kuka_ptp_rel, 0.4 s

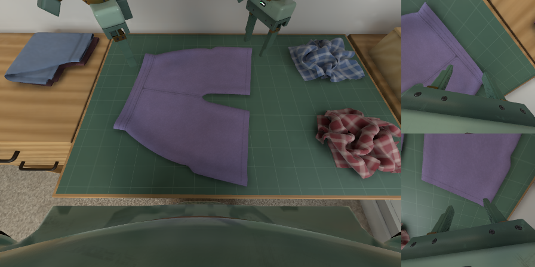R joints 120 25 -104 72 -108 103 -106, 639 -165 872, -1 1 -100, 88 48 0, 68. L joints 112 39 -84 96 136 -122 38, 566 195 900, 0 0 -100, 87 49 0, 68. Torso joints 167. Base. Head 0 66. Camera 208 0 1174, 41 0 -91, 0 -100 0

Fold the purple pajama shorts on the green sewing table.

R: PTP_REL {A1 -2.41, A2 -4.52, A3 0.37, A4 -9.70, A5 -0.49, A6 0.21, A7 10.28}
R: GRIP(59.0)
L: PTP_REL {A1 -6.17, A2 -5.38, A3 4.93, A4 -10.00, A5 -5.50, A6 -1.92, A7 -19.58}
L: GRIP(59.0)
